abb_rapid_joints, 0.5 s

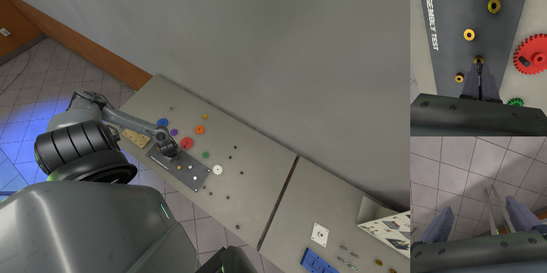R joints -37 91 -57 119 5 -28 88, 20 -440 95, 0 0 -100, 0 100 0, 94. L joints -18 63 -40 118 -42 -49 26, 157 307 70, 0 0 -100, 97 26 0, 9. Torso joints 621. Base. Head 54 69. Camera 193 45 928, 21 29 -93, 81 -59 0
T_ROB_R: MoveAbsJ [-37.0,90.6,-57.5,119.0,5.1,-28.5,87.9], vmax, fine, tool0;
T_ROB_R: g_MoveTo 94.0;
T_ROB_L: MoveAbsJ [-18.2,62.6,-40.3,118.0,-41.8,-48.9,26.1], vmax, fine, tool0;
T_ROB_L: g_MoveTo 8.5;
Set_torso [621.0];
Set_base [0.0,0.0,0.0];
Set_head [54.1,68.8];

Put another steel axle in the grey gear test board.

T_ROB_L: MoveAbsJ [-18.2,61.4,-41.2,115.8,-39.5,-48.6,23.4], vmax, fine, tool0;
T_ROB_L: g_MoveTo 0.0;
Set_base [0.1,0.1,0.0];
Set_head [53.9,68.8];
